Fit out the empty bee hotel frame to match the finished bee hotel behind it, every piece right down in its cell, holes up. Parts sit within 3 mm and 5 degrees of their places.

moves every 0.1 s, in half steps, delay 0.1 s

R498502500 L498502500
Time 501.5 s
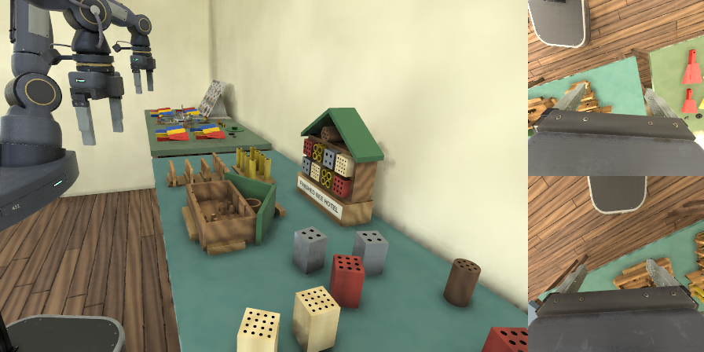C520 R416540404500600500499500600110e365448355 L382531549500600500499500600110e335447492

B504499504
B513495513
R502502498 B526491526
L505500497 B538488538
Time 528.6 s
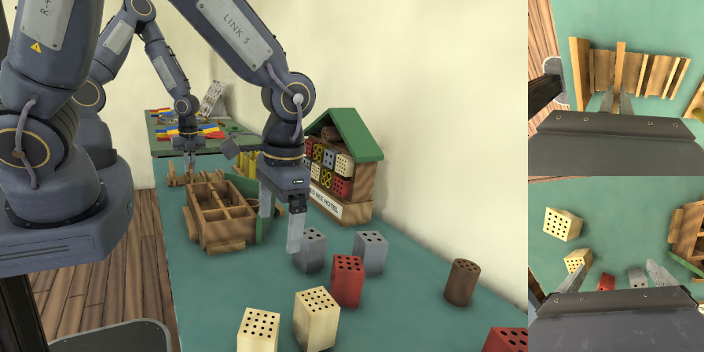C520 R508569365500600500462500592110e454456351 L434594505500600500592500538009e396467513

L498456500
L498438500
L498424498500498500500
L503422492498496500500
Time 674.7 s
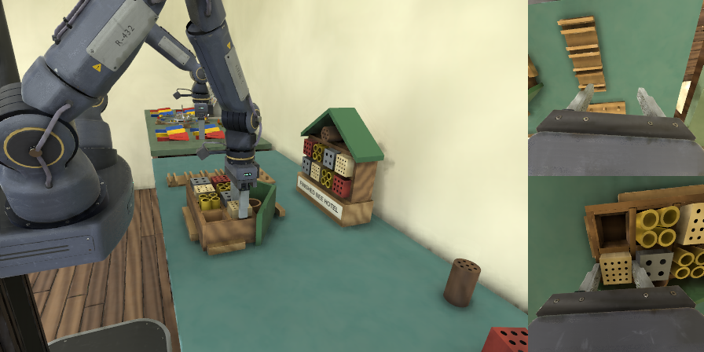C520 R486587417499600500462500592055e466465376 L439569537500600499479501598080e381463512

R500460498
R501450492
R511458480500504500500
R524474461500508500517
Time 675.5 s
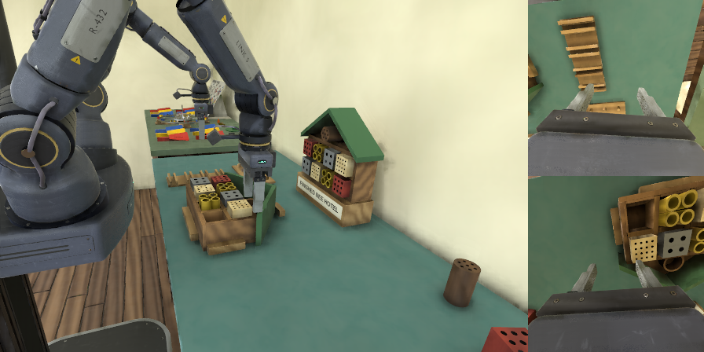C520 R497575402500600500470500595072e461460363 L439569536500600499479501598080e381463512

R572502392500518500500
R570502394500518498500
R572502392500518498500
R570502396500518500500
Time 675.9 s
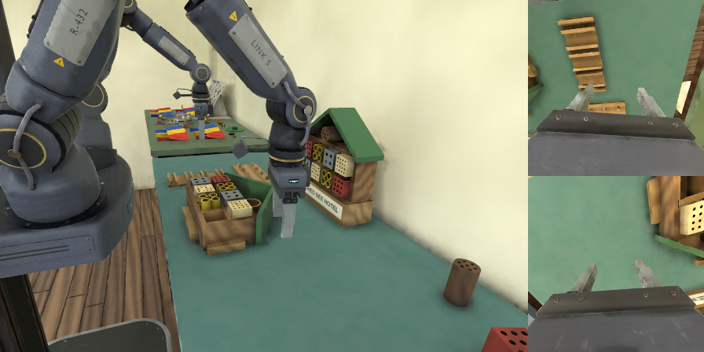C520 R512575378500600501484499599072e462462352 L439569536500600499479501598080e381463512

R570502394498520500500e521528461
R570500394498518500500
R570502396500518500500
R572502396500518498500
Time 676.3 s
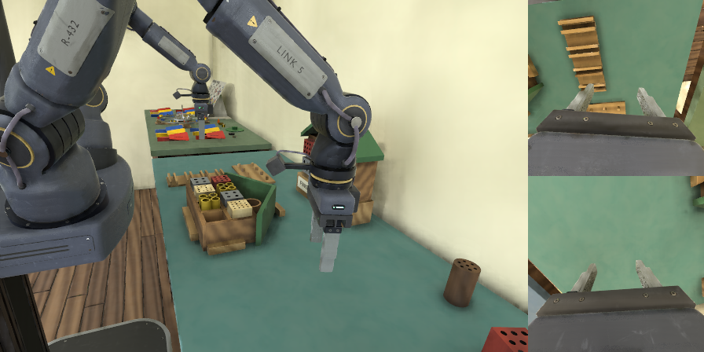C520 R528575355499600500498500600072e467468344 L439569536500600500479500598080e381463512

R567502399500518498500
R562502407500516498500
R548502427498512500500
R535502447498510500500
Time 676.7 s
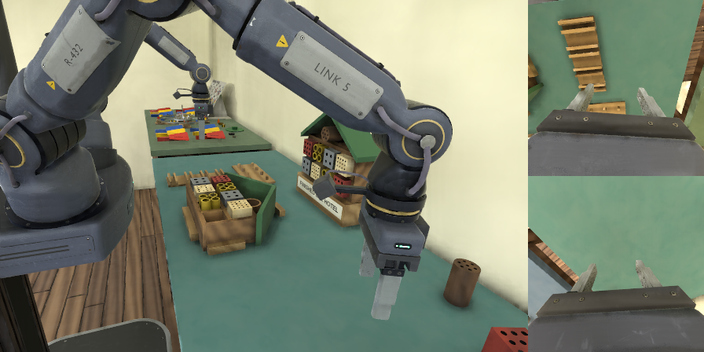C520 R542575334500600501510499599072e473478338 L439569536500600500479500598080e381463512

R524508463
R514514476500504498500
R506514489
R501510494
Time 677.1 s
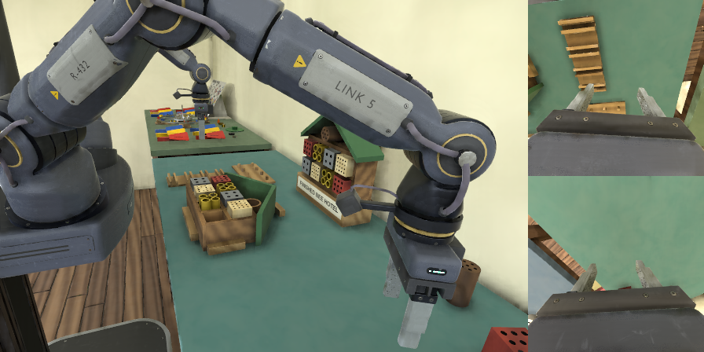C520 R547577327500600501515499599072e477485336 L439569536500600500479500598080e381463512

R500506500
hold
hold
hold
B501497502
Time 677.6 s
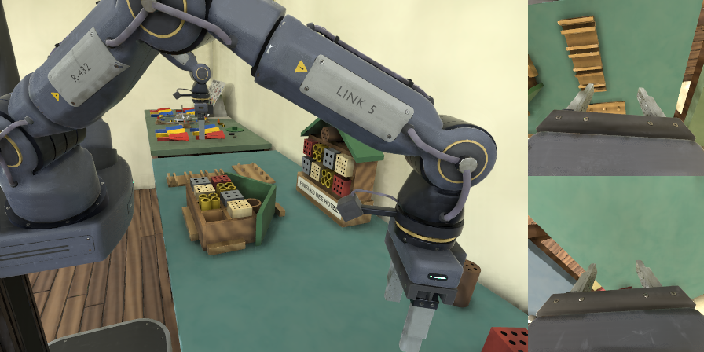C520 R547578327500600500515500599072e478486335 L439569536500600500479500598080e381463512

B504487508
B509473517
B514460524
R501504496 B517451529
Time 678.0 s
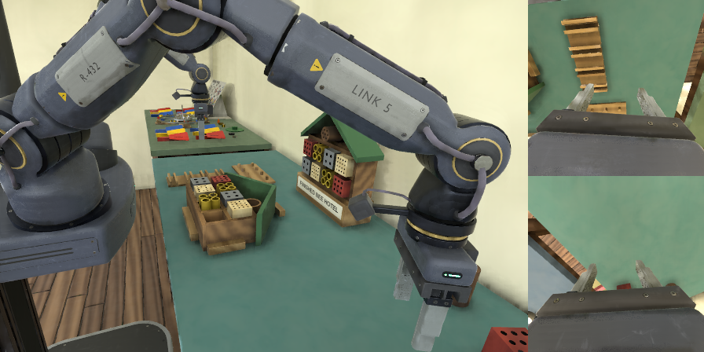C520 R553578327500600500512500599072e483485333 L439569534500600499477501597080e382463507

B519446532
B519447532
L498502502500498500500 B518449532
B515457527
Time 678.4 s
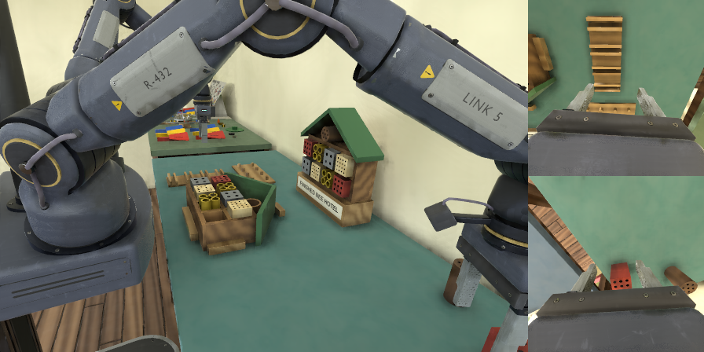C520 R576578326500600500503500600072e506485326 L443569521500600500468500595080e389463490

B511467520
B507481511
hold
hold
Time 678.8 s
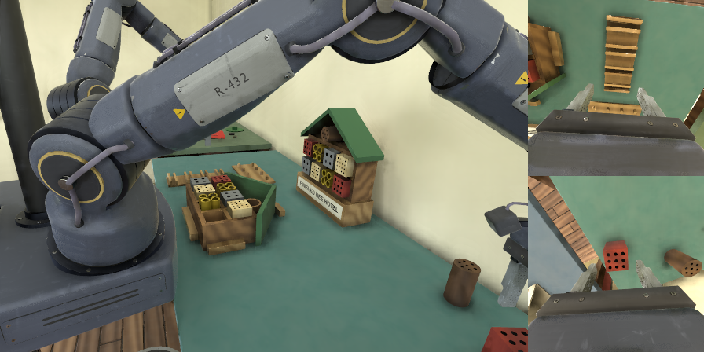C520 R592578327500600501497499600072e521485323 L447569513500600500461500592080e394463479

hold
hold
R498506498
R498512500
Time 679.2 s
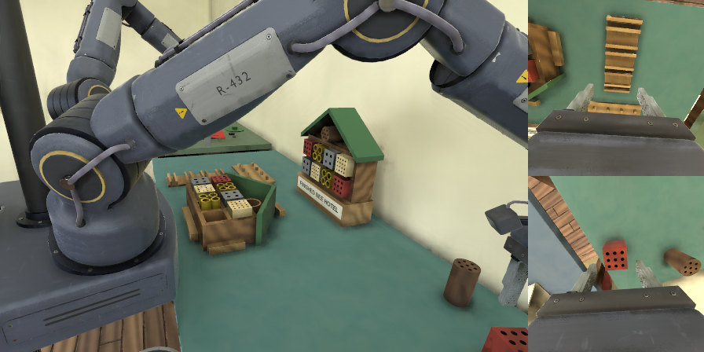C520 R592578327500600500496500600072e521485323 L446569513500600500461500592080e394463479

R498526500
R498536498
R496540497
R496536497
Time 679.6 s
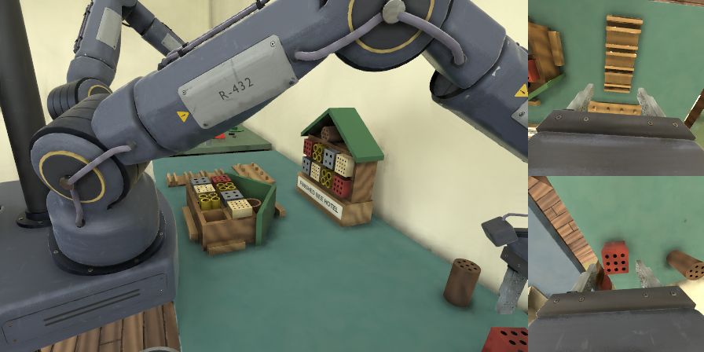C520 R592583327500600500497500600072e523488323 L447569513500600500461500592080e394463479

R496528497
R498516498500500500470
R498508500
hold
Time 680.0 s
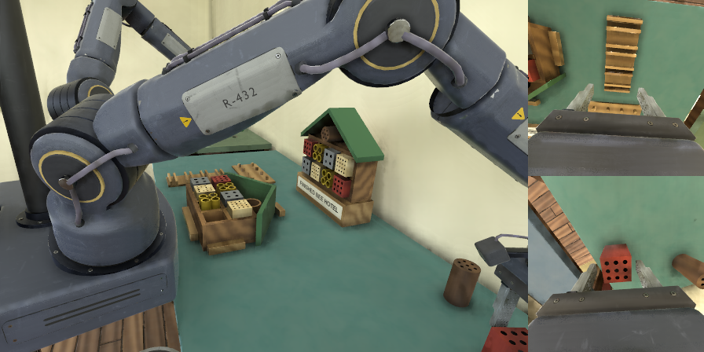C520 R591589326500600500496500600072e524491323 L446569513500600500461500592080e394463479

hold
hold
hold
hold
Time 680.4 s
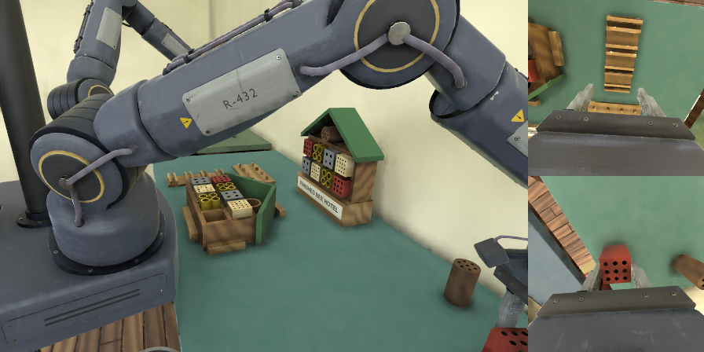C520 R591589327500600500496500600050e524491323 L446569513500600500461500592080e394463479

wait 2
R500490500
R498474500
R491448505
R478426513
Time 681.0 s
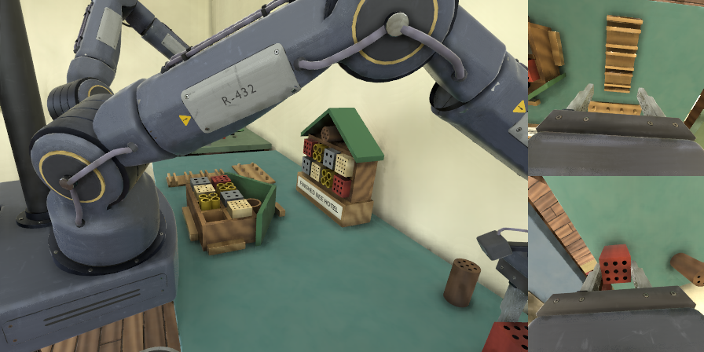C520 R591585327500600500496500600050e523489323 L447569513500600500461500592080e394463479

R457412529500496500500
R436414542500494500500
R415426559500492500500
R399442571500492500500
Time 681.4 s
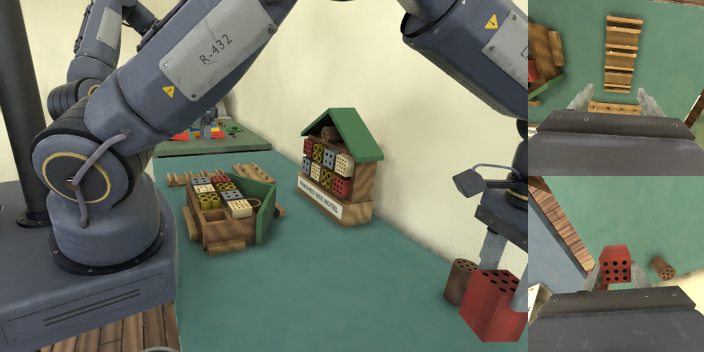C520 R580567334500600500494500600050e514474324 L447569513500600500461500592080e394463479

R393466574500492502500
R388486577500490502500
R386498579500490502500
R388500577500490500500
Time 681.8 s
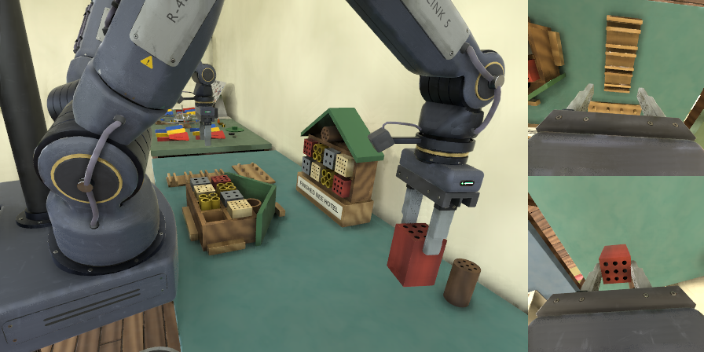C520 R557561351500600500487500599050e499460326 L446569513500600500461500592080e394463479

R388500577502490500500
R391500575502490502500
R391500575500490502500
R391500575500490500500
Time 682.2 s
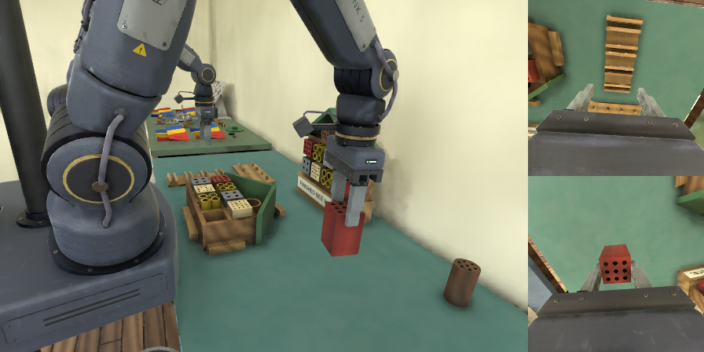C520 R533561368500600500479500598050e489453327 L446569513500600500461500592080e394463479

R393500574500492500500
R393500574502492502500
R393502576502490502500
R393502576500490500500e504500537
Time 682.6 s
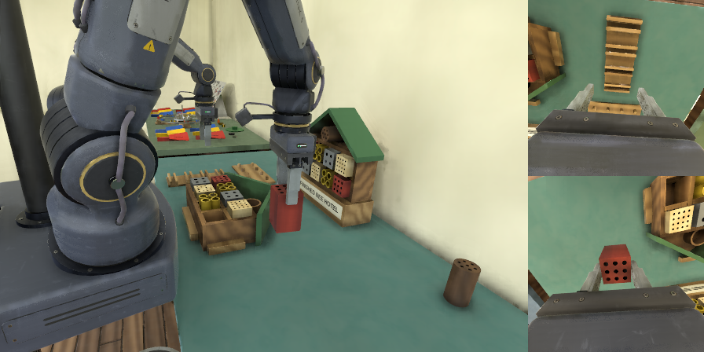C520 R509560385500600500473500596050e484450332 L446569513500600500461500592080e394463479

R390500577500490500500e504500547
R395500574502490502500
R404500568502492502500
R415502559500494500500
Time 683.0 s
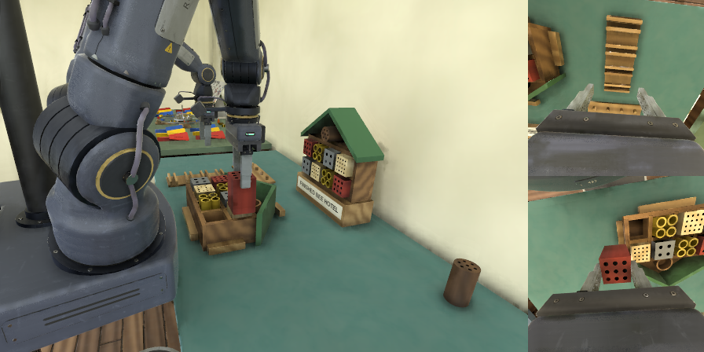C520 R486560402500600500465500594050e484450342 L446569513500600500461500592080e394463479

R436506544500494500500
R457512529
R475528516502498502500
R486542510
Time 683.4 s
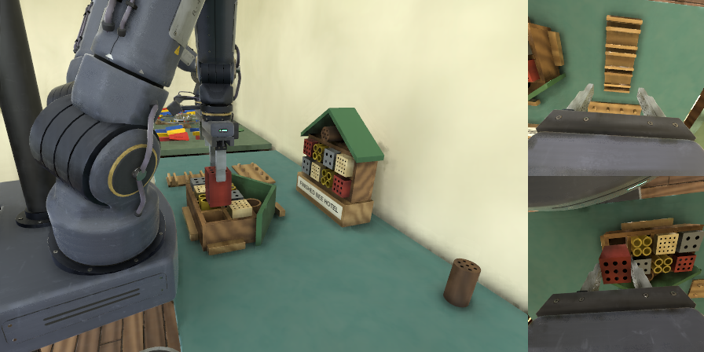C520 R473562411500600500462500593050e483451354 L446569513500600500461500592080e394463479

R493538503
R496526499
R498514498
hold
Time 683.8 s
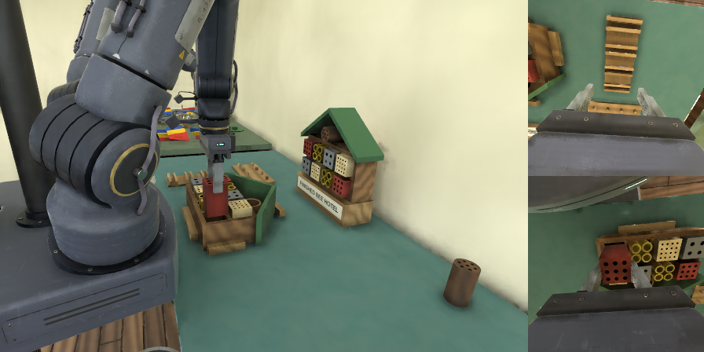C520 R472570412500600500462500592050e484453361 L446569513500600500461500592080e394463479

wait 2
R500502498
R499506496
R497508495
R499510496
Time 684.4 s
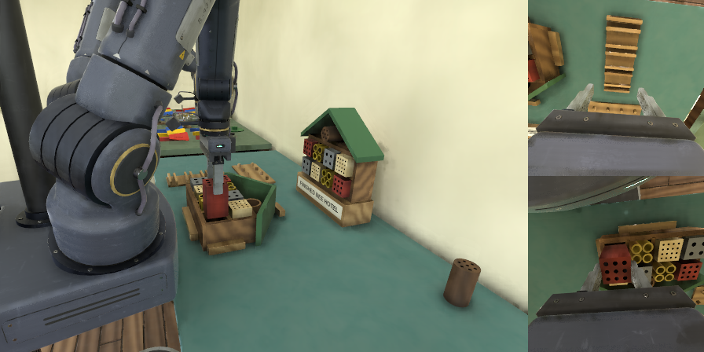C520 R472570412500600500462500593050e484453361 L446569513500600500461501592080e394463479

R500512498
R500512500
R498510500
R498506498
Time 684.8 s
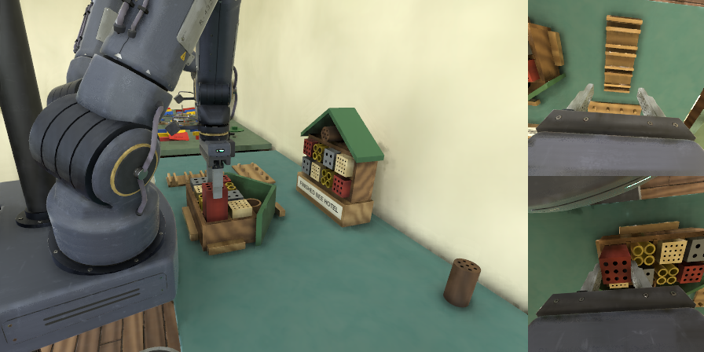C520 R472573412500600500462500592050e484454363 L446569513500600500461501592080e394463479

hold
hold
R500510498
R500522498
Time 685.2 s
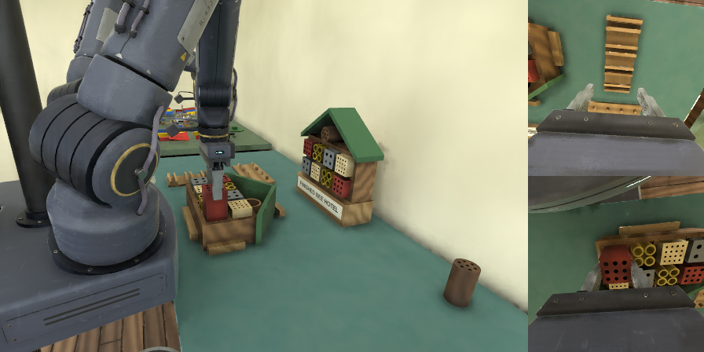C520 R472573412500600500462500592050e484454364 L446569513500600500461501592080e394463479

R498540498
R498552498
R500550498
R500538498
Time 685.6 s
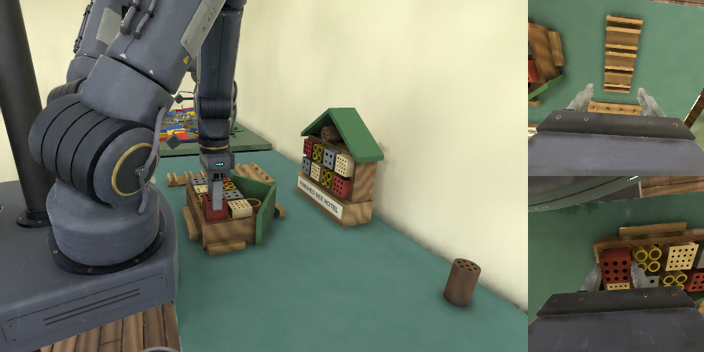C520 R472581412500600500462500592050e485457371 L446569513500600500461500592080e394463479

R498522498
R500510498500500498514
R500504498500500498505
R500502498500500500500
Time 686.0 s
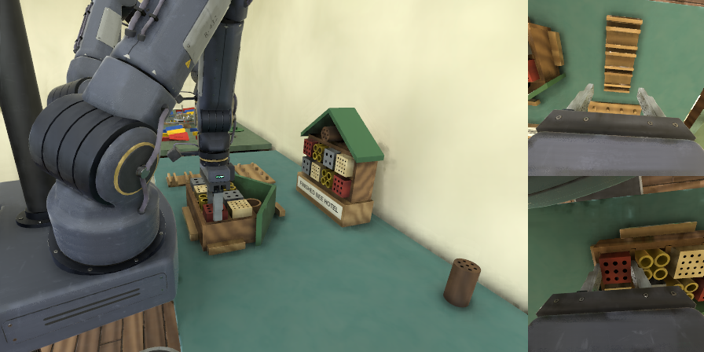C520 R472587412500600500462500592050e484460376 L446569513500600500461500592080e394463479

hold
hold
hold
R498500498
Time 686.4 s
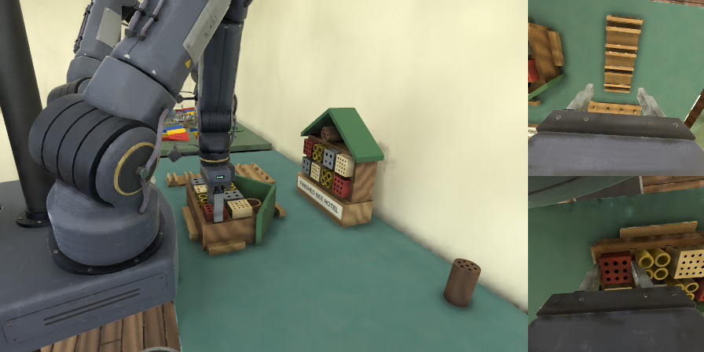C520 R472587412500600500462500592055e485460376 L446569513500600500461501592080e394463479

R498490498
R498476498
R502458498e509484457
R507450497
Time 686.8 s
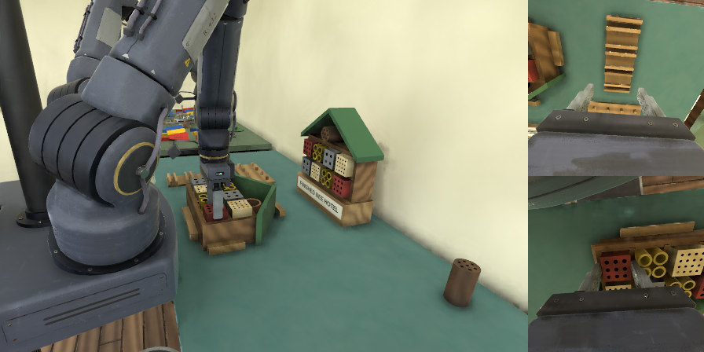C520 R472584412500600500462500592055e484458373 L446569513500600500461501592080e394463479

R524460492
R543476483500500500511
R573490473
R597498467
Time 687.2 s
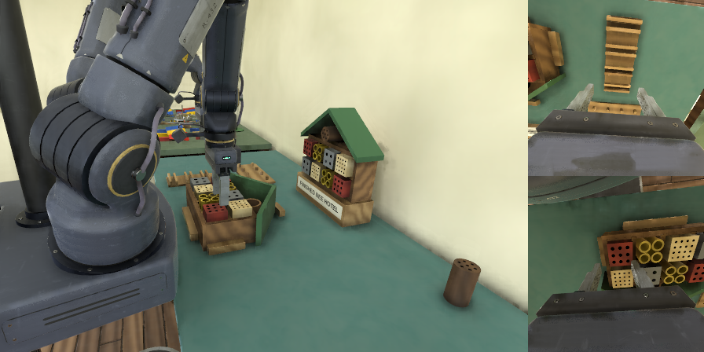C520 R477575410500600500462500592055e487455362 L446569513500600499461501592080e394463479

R611502463
R618502458
R622502457
R624502457
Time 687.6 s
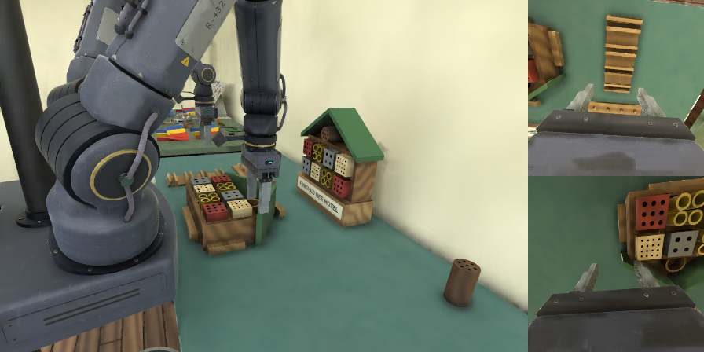C520 R501575402500600500462500592066e495457351 L446569513500600500461501592080e394463479

R622502457
R622502459500498498500
R624502459
R622502457
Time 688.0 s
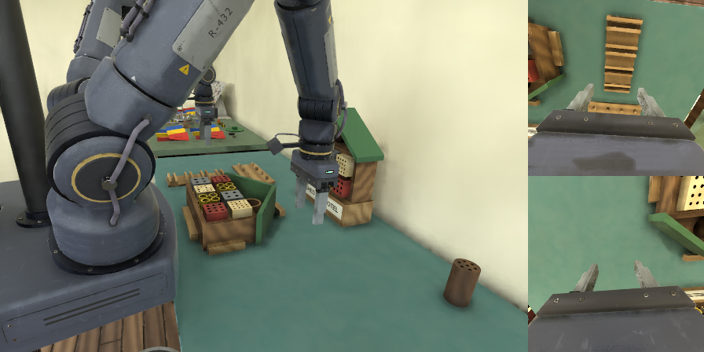C520 R529575392500600501461499592066e503462343 L446569513500600500461501592080e394463479

R622500457e542540478
R624500457
R624502457
R624502457
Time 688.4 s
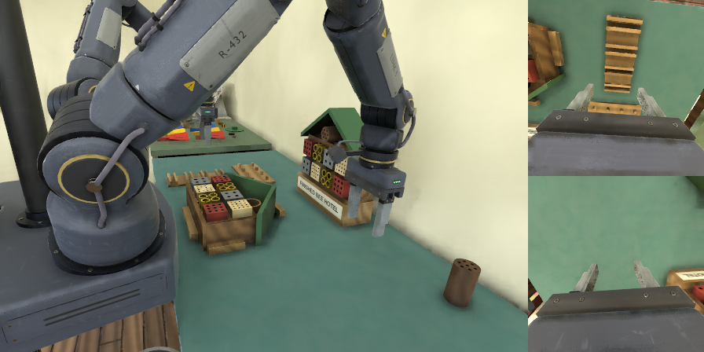C520 R556575383500600500461499592066e512470338 L446569513500600500461500592080e394463479

R620502459
R616502460
R601502466
R581500473
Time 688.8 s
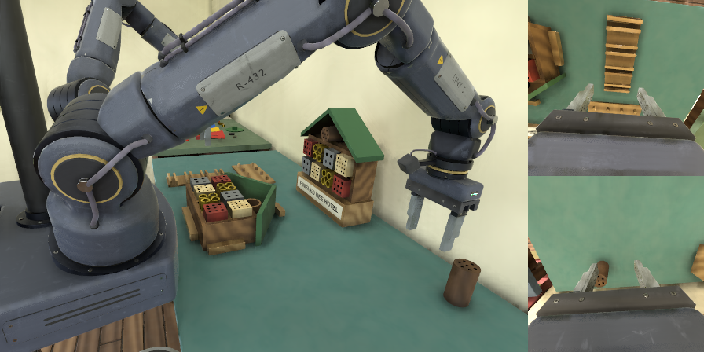C520 R583575373500600501461499592066e522483338 L446569513500600500461500592080e394463479

R558502481
R538508488
R521522493
R509534497
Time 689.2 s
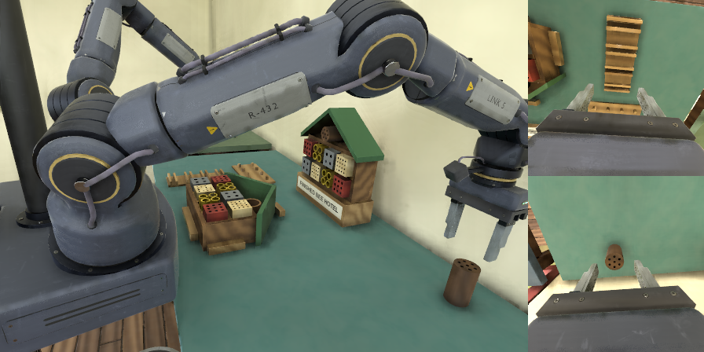C520 R597575369500600501461499592066e528495340 L447569513500600500461500592080e394463479

R502534498
R500526498
hold
R498504500
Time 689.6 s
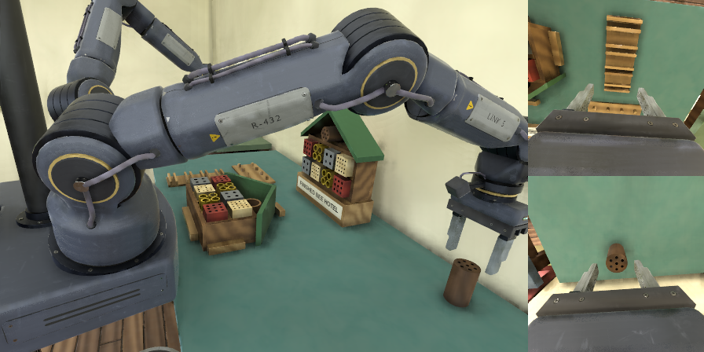C520 R599582368500600500461500592066e529499341 L447569513500600500461500592080e394463479

hold
hold
R498500500500494500500
R498500500500486500500
R500500498500474500500
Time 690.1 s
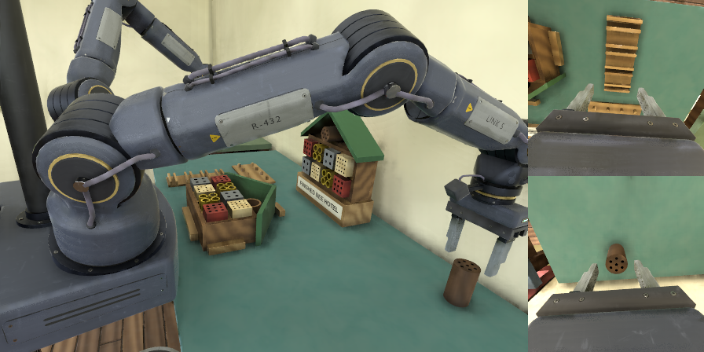C520 R599583368500600500459500591066e529499341 L446569513500600500461500592080e394463479

R500500498500464500500
R498502502500460500500
R498502502500460500500
R498502500500468500500
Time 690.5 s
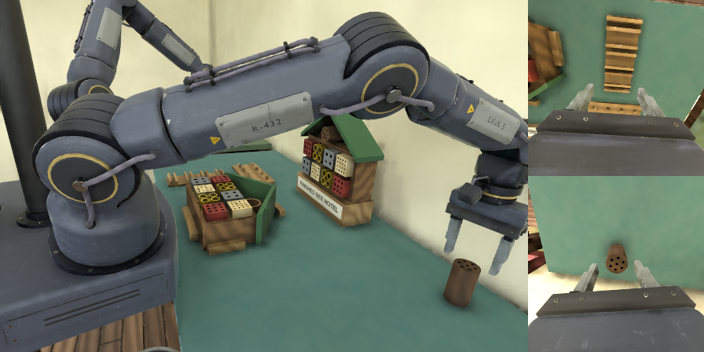C520 R599582369500600500439500579066e529500341 L447569513500600500461500592080e394463479

R498504500500480500500
R498516502500490500500
R498528500500494500500
R498530498
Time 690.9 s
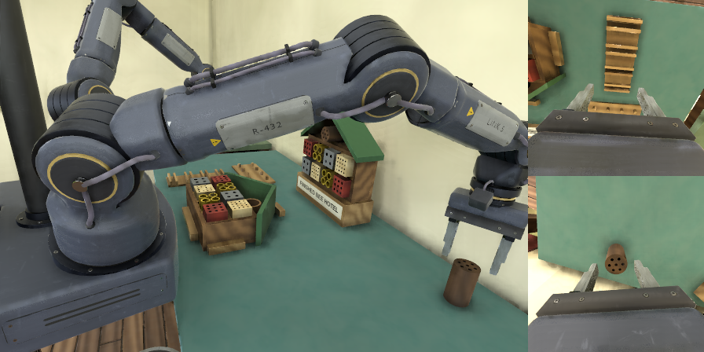C520 R599584369500600500426500567066e530501341 L446569513500600500461500592080e394463479

R498524498500500500470
R498514500
hold
hold
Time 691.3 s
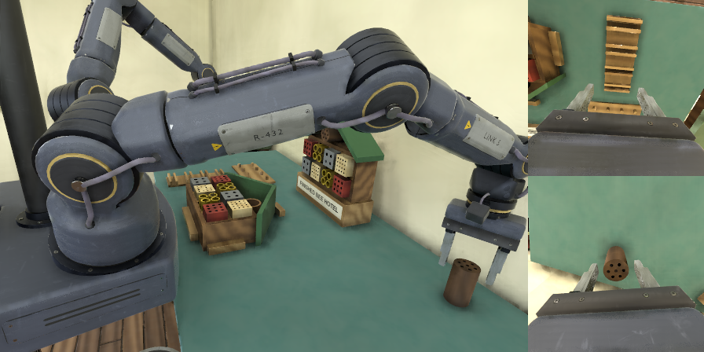C520 R599589369500600500425500566066e531504341 L447569513500600500461500592080e394463479

hold
hold
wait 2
R498498498
R498488498500500500490
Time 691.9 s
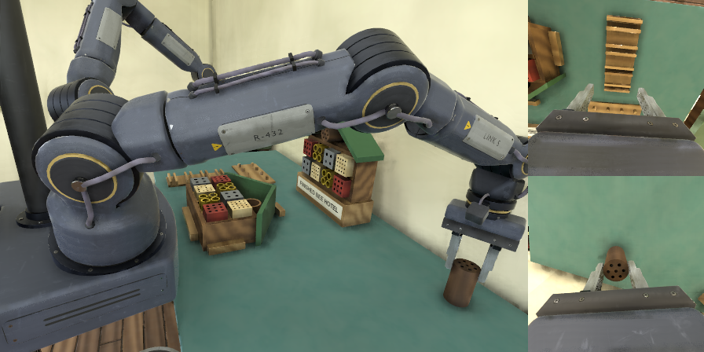C520 R599589369500600500425500566043e531504341 L447569513500600500461500592080e394463479

R498474500
R491452505
R478432513500502500500
R457416526500506500500e471430489
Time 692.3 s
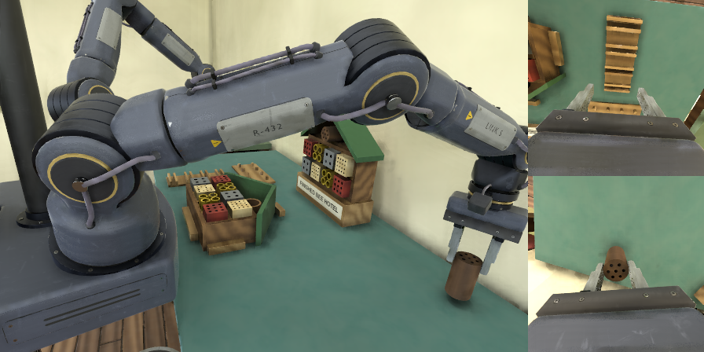C520 R598583369500600500425500566043e530500341 L447569513500600500461500592080e394463479

R437416540500508500500e463420490
R412424555500510500500e454414497
R394440566500512500500
R388464569500512502500
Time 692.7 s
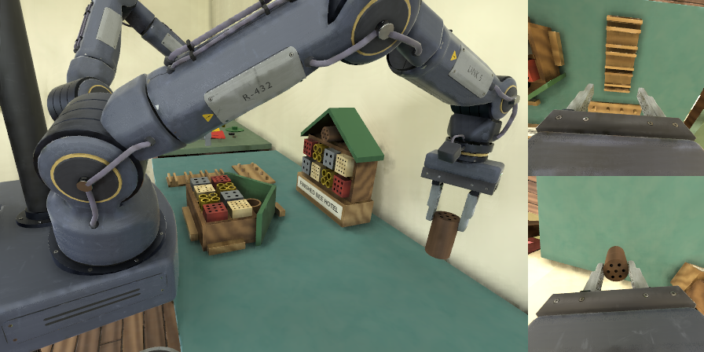C520 R585565378500600500429500571043e521482339 L446569513500600500461500592080e394463479

R389484571500512502500
R391496574500512502500
R387500575500514500500
R391502572500514500500
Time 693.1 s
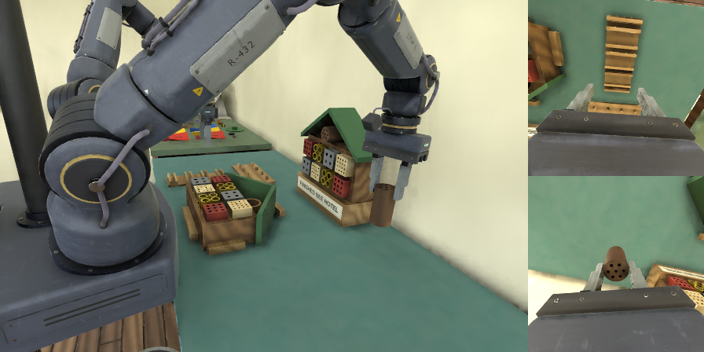C520 R561560394500600499436500577043e511470343 L446569513500600500461500592080e394463479

R391500575502512500500
R391500575502512502500
R393500576500512502500e479488541
R394502576500514500500e478494547
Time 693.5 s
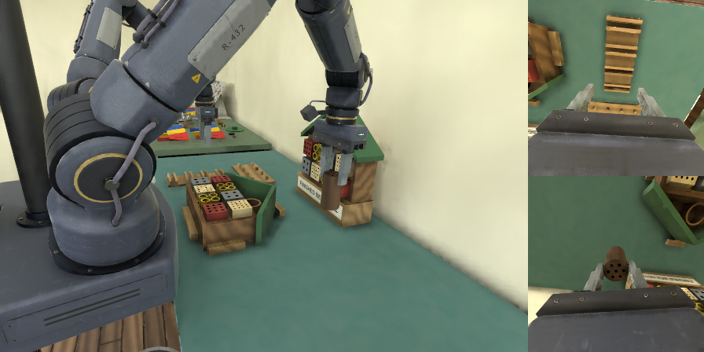C520 R537560411500600500444500583043e504464351 L446569513500600500461500592080e394463479

R395502574500514500500
R399500575502512500500
R398500577502512500500
R408500570500512500500
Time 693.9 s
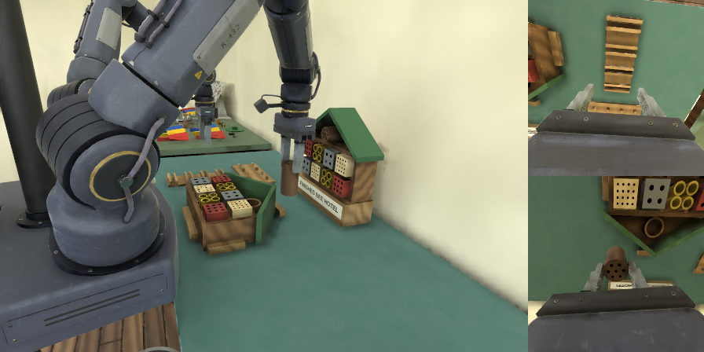C520 R514560428500600500453500588043e499463362 L446569513500600500461500592080e394463479

R419502560500510500500
R438504547502508500500
R456508531502506500500
R470522522
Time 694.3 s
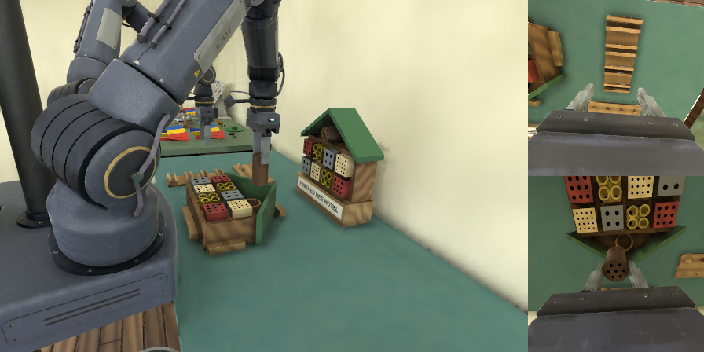C520 R497561442500600500460501592043e492464374 L446569514500600500461500592080e394463479

R482542511500502502500
R493554505
R498558500
R498548498
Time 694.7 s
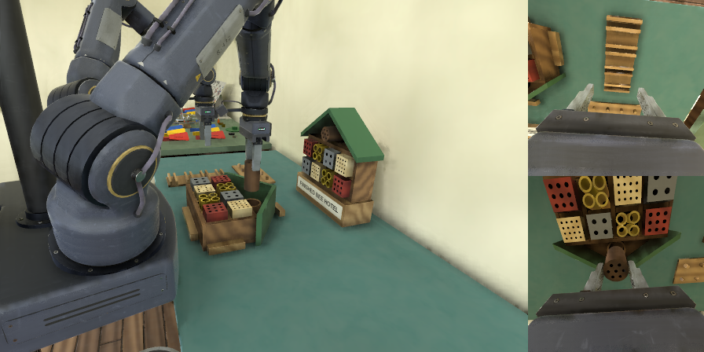C520 R493569446499600500462500592043e492467380 L446569513500600500461501592080e394463479

R500530498e509512509
R500512498e508506503
Re502502500
hold
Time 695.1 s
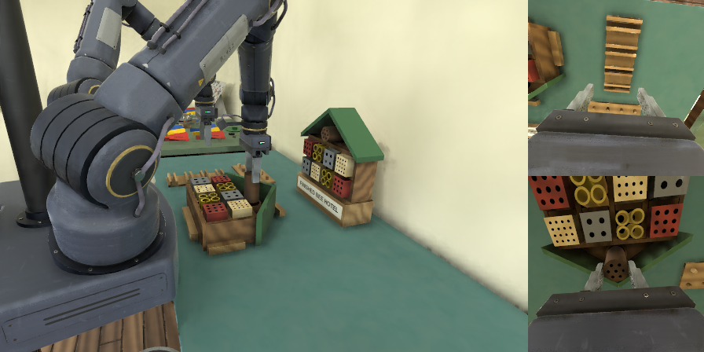C520 R493576445499600500462500592043e493470383 L446569513500600500461500592080e394463479

hold
hold
R500504500
R500508500
R500512500
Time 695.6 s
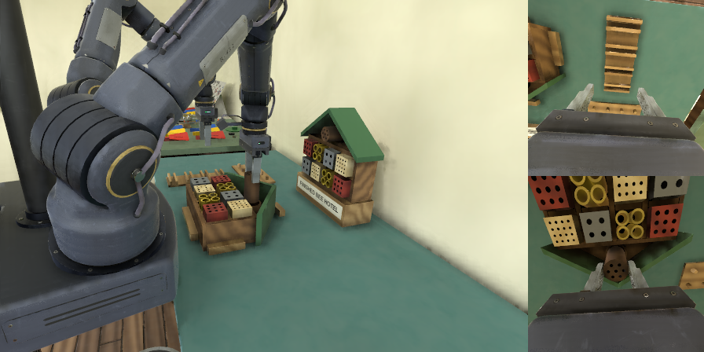C520 R493576446499600500462500592043e493470383 L446569513500600500461501592080e394463479

R500512498
R500512498
R498512498
R498508498
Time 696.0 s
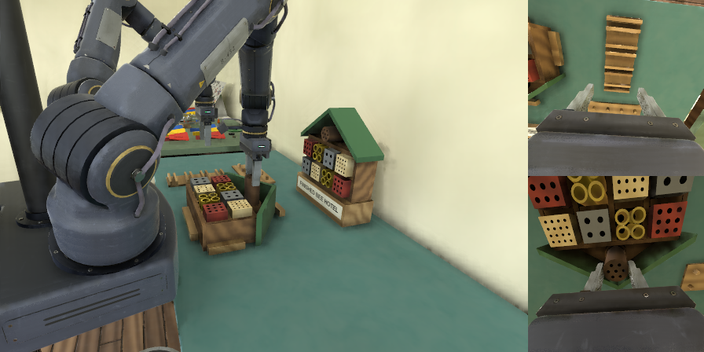C520 R493579446499600500462500592043e494472385 L446569513500600500461501592080e394463479

hold
hold
R498510498
R498520498
